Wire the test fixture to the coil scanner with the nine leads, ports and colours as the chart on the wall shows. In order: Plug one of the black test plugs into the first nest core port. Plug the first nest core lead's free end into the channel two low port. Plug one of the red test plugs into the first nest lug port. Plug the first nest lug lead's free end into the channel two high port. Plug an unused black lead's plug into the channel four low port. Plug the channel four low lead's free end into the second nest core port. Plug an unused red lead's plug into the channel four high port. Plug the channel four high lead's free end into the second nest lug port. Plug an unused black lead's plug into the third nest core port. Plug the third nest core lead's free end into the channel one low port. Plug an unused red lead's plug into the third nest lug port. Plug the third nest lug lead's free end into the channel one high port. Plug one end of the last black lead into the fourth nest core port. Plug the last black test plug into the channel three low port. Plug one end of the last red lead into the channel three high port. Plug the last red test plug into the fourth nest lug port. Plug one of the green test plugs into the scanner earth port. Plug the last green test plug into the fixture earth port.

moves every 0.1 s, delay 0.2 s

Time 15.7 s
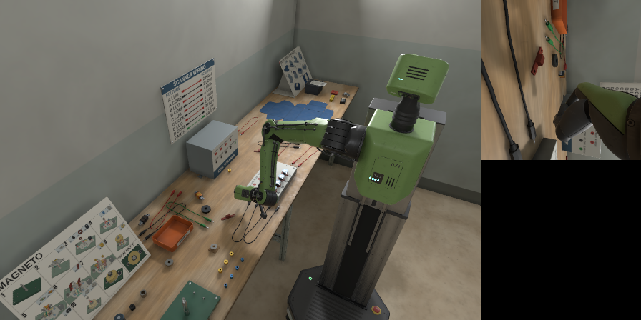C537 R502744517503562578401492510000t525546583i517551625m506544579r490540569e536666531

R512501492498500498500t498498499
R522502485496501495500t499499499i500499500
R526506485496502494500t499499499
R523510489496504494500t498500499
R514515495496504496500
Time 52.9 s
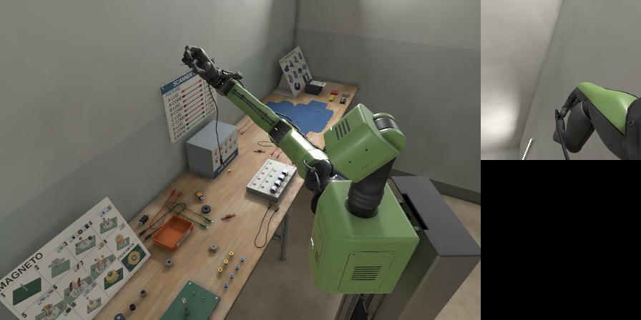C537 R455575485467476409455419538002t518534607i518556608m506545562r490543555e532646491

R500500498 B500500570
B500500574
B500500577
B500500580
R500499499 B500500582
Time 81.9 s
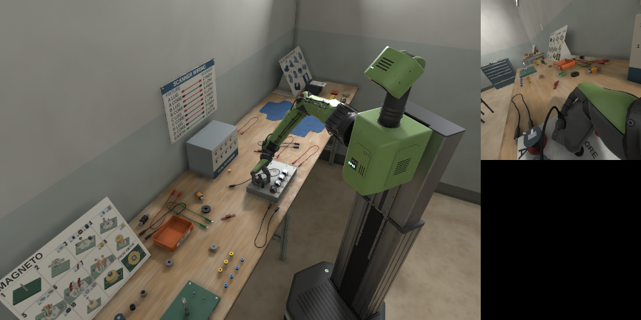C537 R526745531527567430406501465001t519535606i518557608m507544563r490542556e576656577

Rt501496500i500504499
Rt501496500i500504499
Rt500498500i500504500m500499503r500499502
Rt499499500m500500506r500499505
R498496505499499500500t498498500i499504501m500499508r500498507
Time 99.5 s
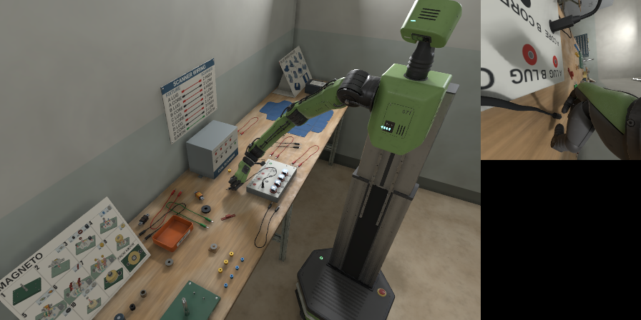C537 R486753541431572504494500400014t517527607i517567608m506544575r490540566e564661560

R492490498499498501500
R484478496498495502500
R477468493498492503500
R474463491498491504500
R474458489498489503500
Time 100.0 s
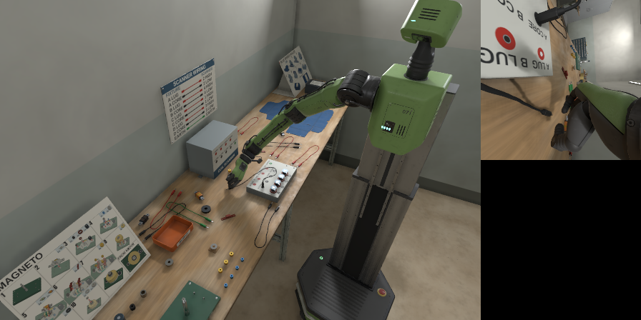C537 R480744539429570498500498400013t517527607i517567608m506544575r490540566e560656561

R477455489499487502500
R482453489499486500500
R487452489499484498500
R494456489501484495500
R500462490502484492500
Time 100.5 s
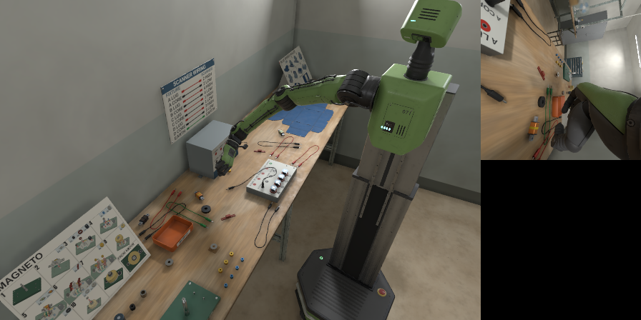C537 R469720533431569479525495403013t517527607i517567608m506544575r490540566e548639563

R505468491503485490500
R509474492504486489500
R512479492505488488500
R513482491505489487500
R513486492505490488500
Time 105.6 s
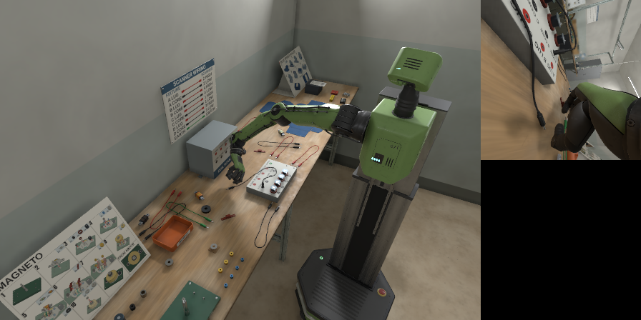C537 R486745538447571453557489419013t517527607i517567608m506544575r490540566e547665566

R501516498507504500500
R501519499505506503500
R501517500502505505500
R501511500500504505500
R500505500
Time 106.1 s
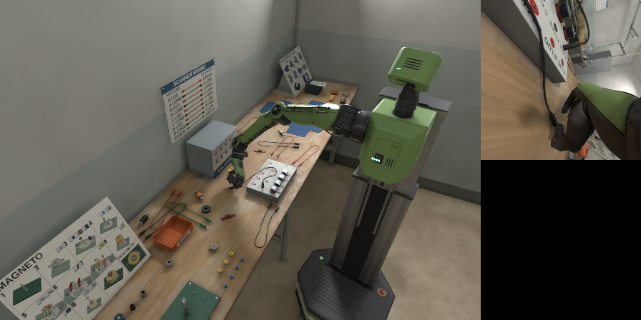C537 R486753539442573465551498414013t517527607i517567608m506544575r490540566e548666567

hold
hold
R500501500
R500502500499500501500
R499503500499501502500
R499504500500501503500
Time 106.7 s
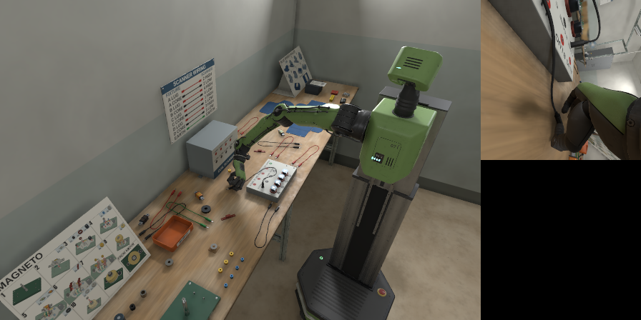C537 R486755539440572466549499413013t517527607i517567608m506544575r490540566e550668567

R500505500500501503500
R501505500499502502500
R500504500
R500500500500500500500
Rt501500500
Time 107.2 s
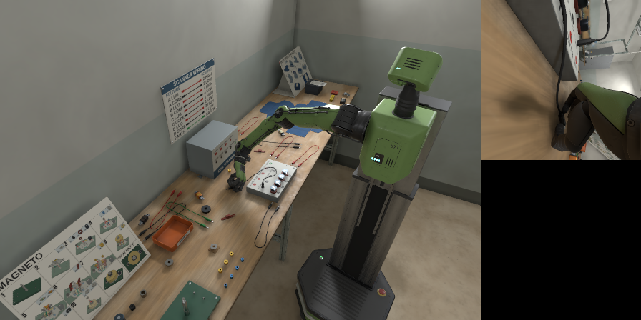C537 R485756539436569466547500412013t516527606i517567607m506544575r490540566e552670567

hold
R500500500501500500500
hold
Rt501500500
R500501500t501505500i501495500
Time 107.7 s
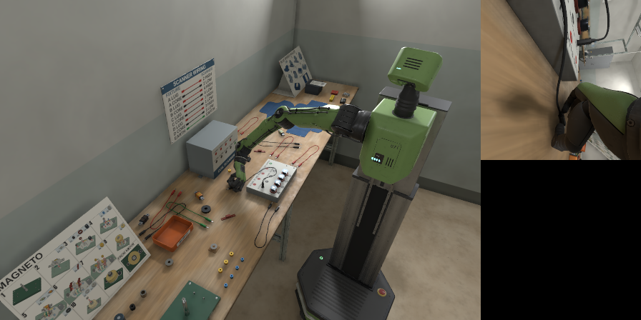C537 R485756539436569466547500412013t517527606i517567608m506544575r490540566e551670567

hold
R501501501
Ri500495500
R500501501i500495500
Rt500501500
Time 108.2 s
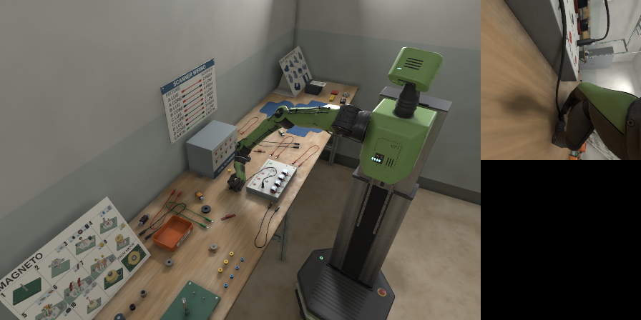C537 R486756538436569466548500412007t517532606i518563608m506544575r490540566e551670567

Rt500502500i501495500
Rt500503500i501495500
Rt500503500
Rt500503500i500495500
Rt501503498i501495498m500500499
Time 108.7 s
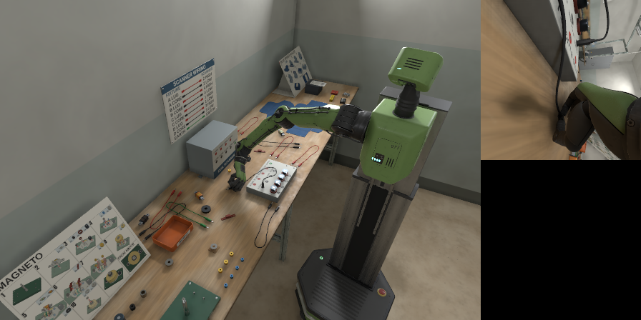C537 R486756538436569466548500412002t517534606i518559608m506544575r490540566e551670567

Rt501510494i502489493m500500497r500500497
Rt503517489i504484488
R500501501t502517490i504483489m500500497r500500497
R500497501t502518490i504482489m500500497r500500497e501496500
R500490501m500500497e501490500
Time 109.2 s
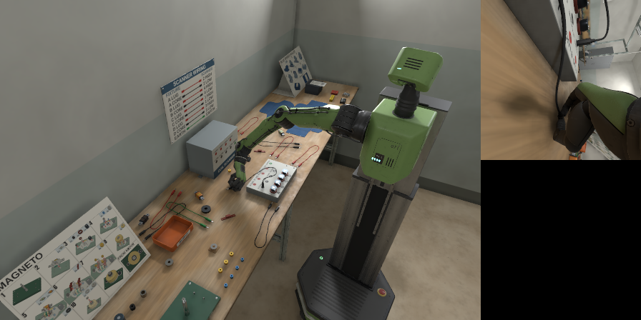C537 R485756538436569466548500412001t518535606i518558608m506544572r490540563e551670567

R500482500t502516491i504484490m500500497r500500497e500483500
R501477499t501511494i502489493m500500497r500501497e500479500
R501472499t501508496i502492495m500500497e498476500
R501471500m500500497r500501497e498476499
R501474500500501500500m500500497e499477500
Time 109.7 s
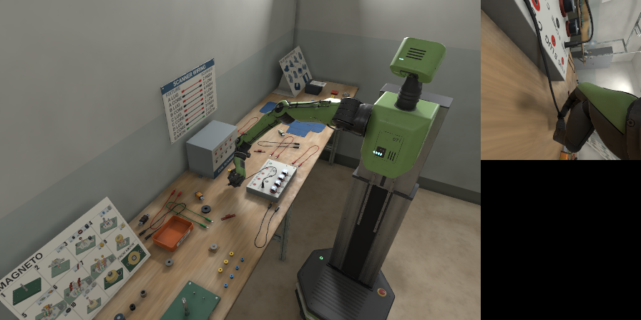C537 R485746539437569466548500412001t518535606i518557608m506544567r490541558e551660567

R502476499m500500497r500501498e500478500
R502476499e500478500
R502476499e500478500
R502476499e500478500
R501477500e500478500
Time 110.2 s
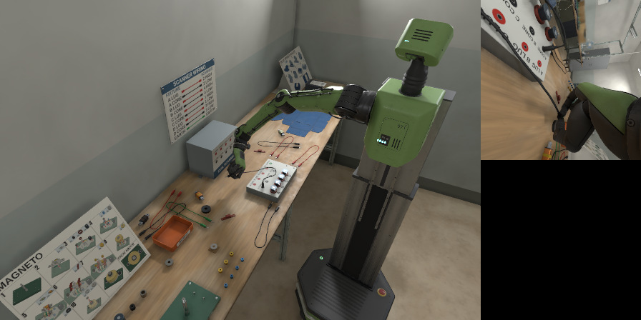C537 R485733539437570465548499412001t518535606i519557608m506544563r490542556e551647567

R501476500e500478500
R501476499e500478500
R502479499e501479500
R502485499e502483501
R501492500e501491500
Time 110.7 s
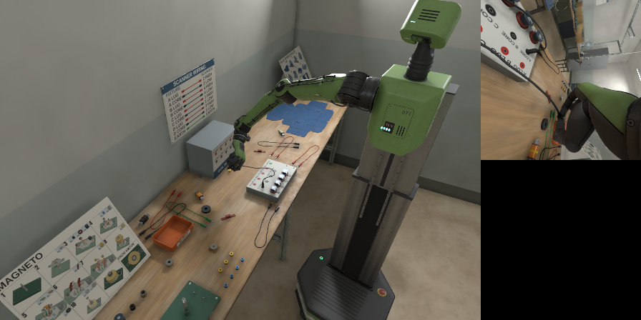C537 R485722539437569465548500412001t518535606i519557608m506544563r490542556e551635567

hold
hold
hold
hold
R500499499501500501500
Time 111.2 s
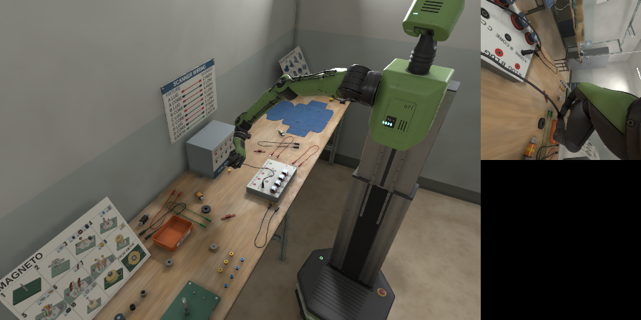C537 R485720539436569466547500412001t518535606i519557608m506544563r490542556e551633567

R497500498503498504500
R494502496506497507500
R491504494509496510500
R490504493511495512500
R490503492512494513500
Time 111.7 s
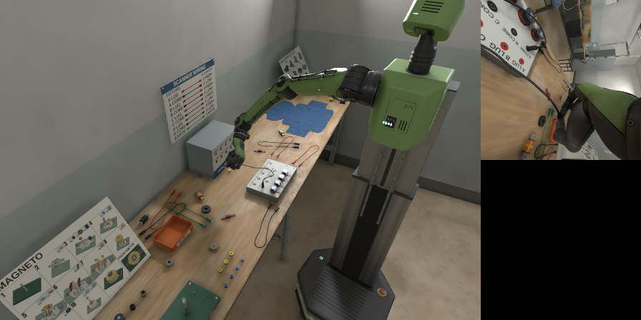C537 R483720537431565469550512414001t518535606i519557608m506544563r490542556e550631567

R491502492512493513500
R491502492512493513500
R492502492512493513500
R493501492513493512500
R494500492513493512500
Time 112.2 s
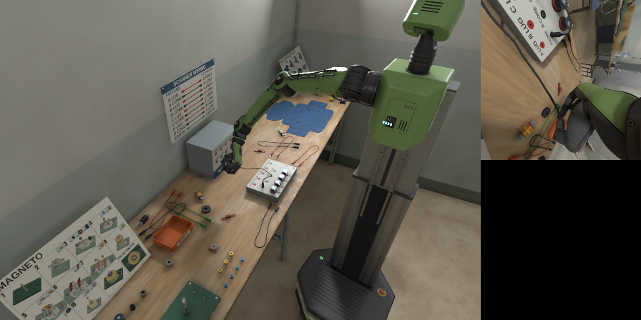C537 R477722533420553473553543427001t518535606i519557608m506544563r490542556e548628567

R494499491513493512500
R493498490513493511500
R493497490513493511500
R493496489514494511500
R494494489514494511500
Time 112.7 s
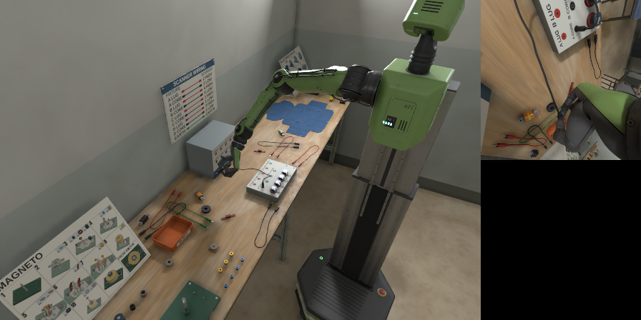C537 R473721528413541473549570449001t518535606i519557608m506544563r490542556e546625566

R495493489514494511500
R496492489514494511500t501510495i501490494m500501500r500501500
R498490488515495511500t501509495i501491494
R499488487515495511500t501508496i502492495
R499486485515496510500t501509495i502491494
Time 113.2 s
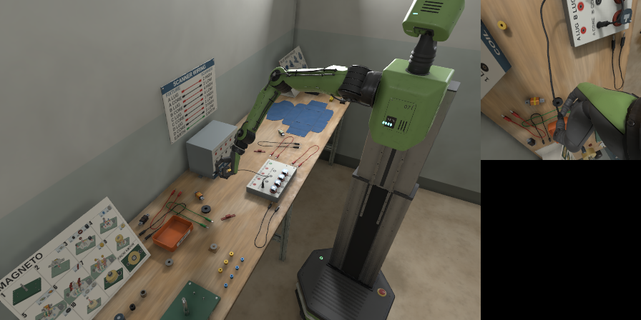C537 R470716522408529472536590476001t518535606i518557608m506545563r490543556e543622564

R501484483514498511500t501511494i502489493
R503481482514499511500t500508496i500492495m500500499
R504476480512501511500t501510494i502490494
R506472478509503511500t500509495i502491495
R508469478505506509500
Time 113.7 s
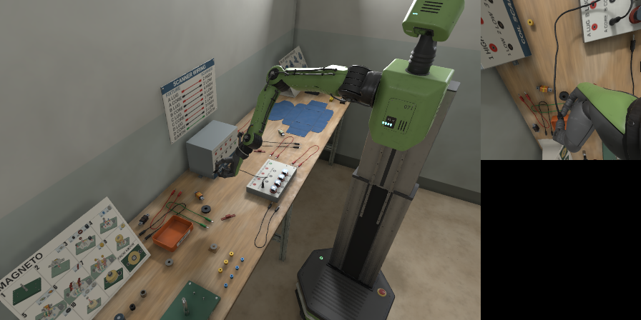C537 R471706513405517475517599502001t518535606i518557608m506545562r490543556e541621562

R509467479502509509500t501511494i502489493
R510470486498513508500t501513493i502487492
R511475495494516506500t501515492i502486491
R510483505493517504500t502516490i502484489
R509490512493518503500t502516491i502485490
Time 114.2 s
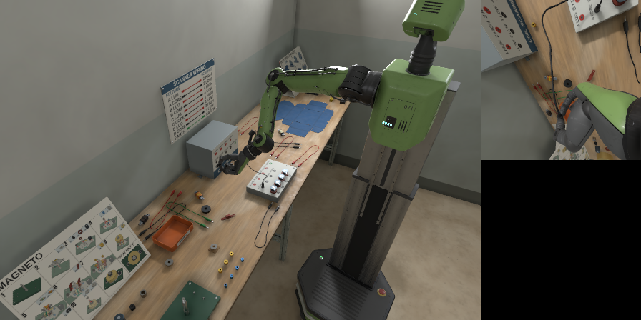C537 R477690505400503495503600501001t518535606i520557608m507545562r490543556e540623561

R508495518493518503500t502514492i502486491
R508499521493517503500t501509495i502490494r500500499
R509502522492517503500t501508496i502492495
R509504523491517503500
R509507524491517503500
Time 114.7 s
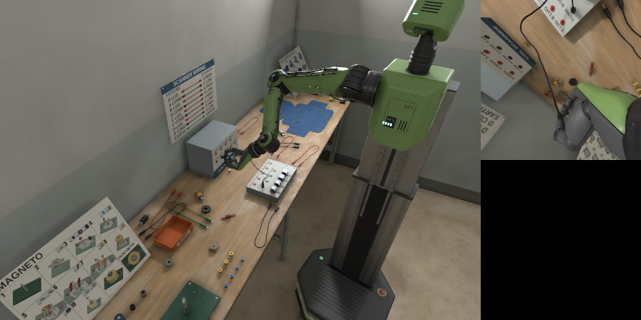C537 R482688516404499527495599487001t518535606i519557608m507545562r490543555e542625562

R509508523491516503500t501510495i502490494r500500501
R508510523490516503500t500509495i501491494
R507511522489515504500
R507513523488515504500t501508496i500492495
R506513522488514504500t501509495i501491494
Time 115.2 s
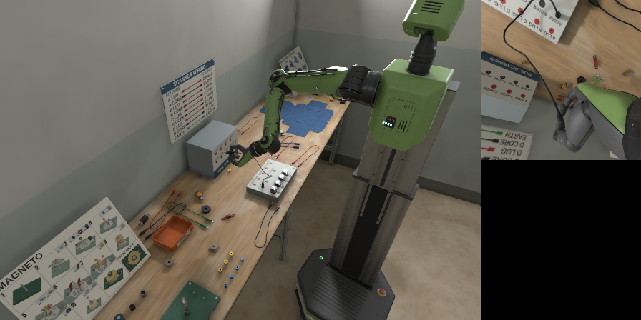C537 R486693530416500555482594472001t518535606i519557608m507545562r490543556e543625564

R505515521488514504500t501511494i502489493
R504516521487513504500t502513493i503487492
R504517522486513504500i503488493
R504519522486512503500t501509495i502491495r500500499
R504523523485511502500t501511494i502489493
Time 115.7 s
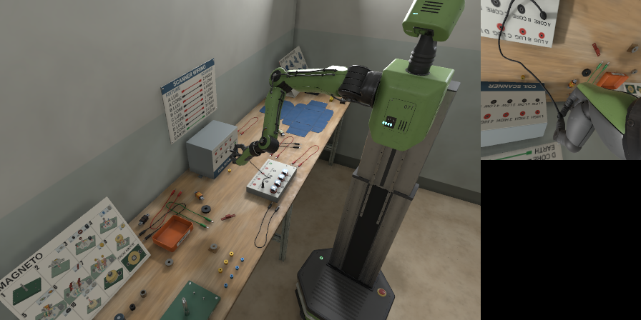C537 R489701543433509573465584457001t518535606i518557608m507545562r490543556e544623565

R504526524484510500500t502513493i503488492
R506528523483509498500t502515492i503486491
R507530521483508496500t502517490i504484490r500500501
R507530520483506493500t502519488i504483488
R506529519483504492500
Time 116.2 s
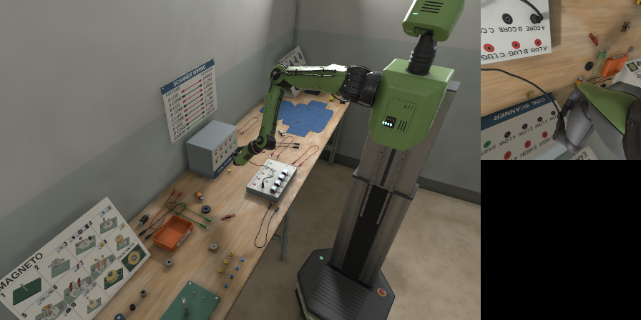C537 R492716556447533578457569442001t518535606i518557608m507545562r490543555e545620567

R498525517485503493500t502520488i504482488
R490520516486502495500
R484515515488500498500
R482512513490500500500
R484508510493500501500
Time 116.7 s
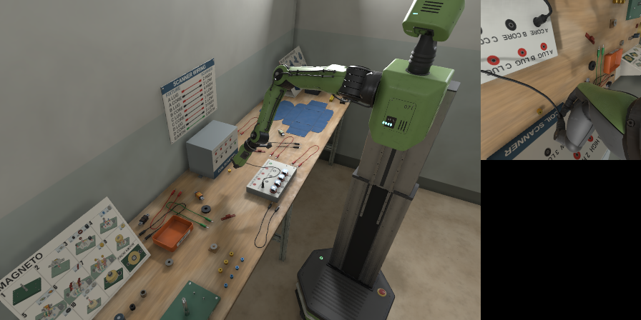C537 R490730565455558568460555427001t517535606i518557608m507545562r490543556e549623569

R487505508495499501500t503517489i504483488
R492503504497499501500t503513493i503486492r500500499
Rt502509495i502490494
hold
hold
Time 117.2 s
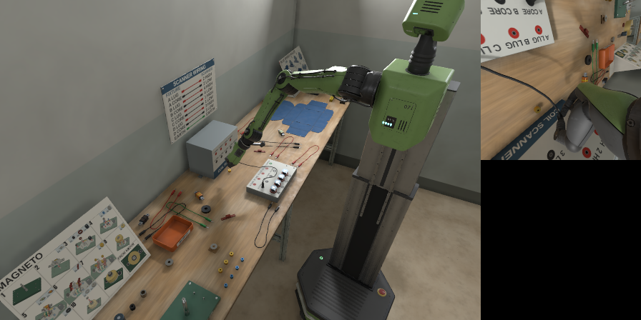C537 R484733569454563562460548422001t517535607i518557609m507545562r490543555e552628570

R504497493502496499500
R507493486504492497500
R503489477506487497500
R495485471506484498500
R484481466505483499500
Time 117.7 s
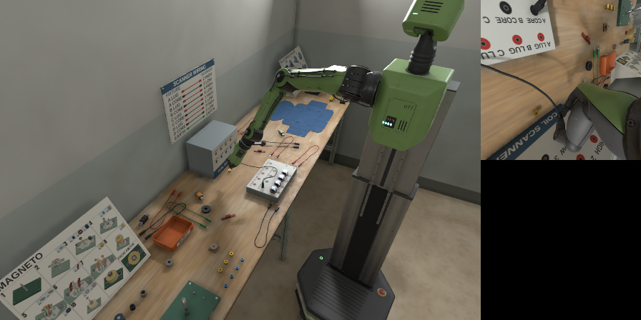C537 R485730563449561561471554421001t517535607i518557608m507545562r490543555e548623569

R476478464505482501500
R473477461505482502500
R473476461504482503500
R475476460504482503500
R477476459505482503500t501510495i502490494m500500501r500500501
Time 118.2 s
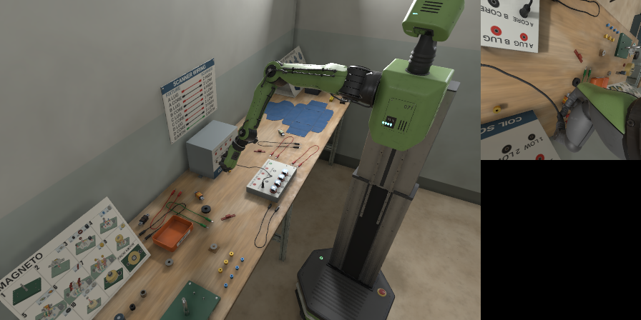C537 R472718542430555546497561421001t517535607i518557608m507545562r490543555e536613559

R480478458505482503500t501509495
R481478456505482503500
R484478456505482503500
R487478456505482503500
R490478455505482503500
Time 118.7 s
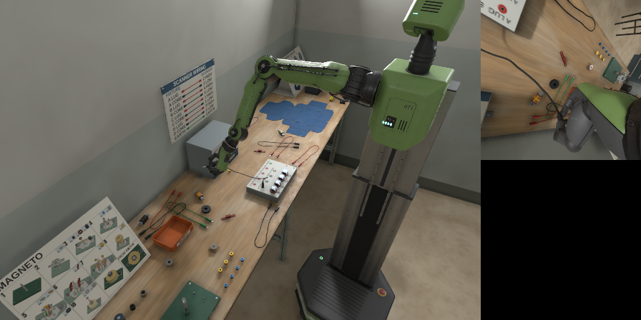C537 R461706518415547524519569430001t517535607i518557608m506545563r490543556e526603546

R492479456505483503500
R494482460505484503500
R496484465505486503500
R498487471504488503500
R500489474503490502500
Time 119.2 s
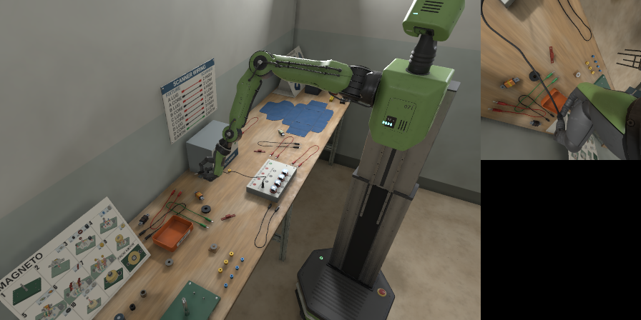C537 R457695494409541501534577446001t517535607i518557608m506545563r490543556e521594532

R502490476503490502500
R503490477503490502500
R506491480502492503500
R510492485500494503500
R513498500498500503500
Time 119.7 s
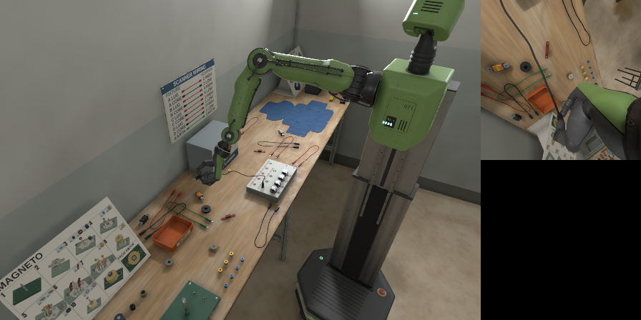C537 R458689481408538486540581457001t517535607i518557608m506545563r490543556e519589524

R514504515496506502500
R514507522494509502500
R514509524494511502500
R516511526494513502500
R518513527494515501500
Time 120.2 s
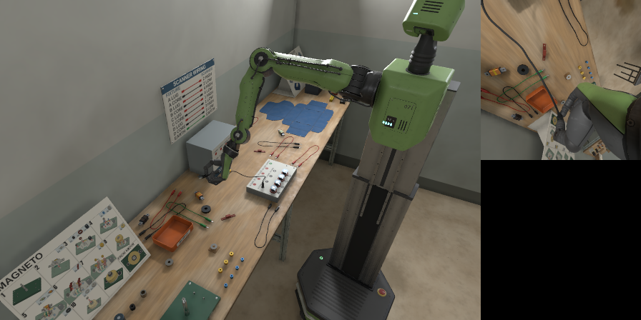C537 R465691488406533494531579447001t517535607i518557608m506545563r490543556e523595538

R519514529494517501500
R518515530495518501500
R518516531497519501500
R517517532498519501500
R516517532499519500500
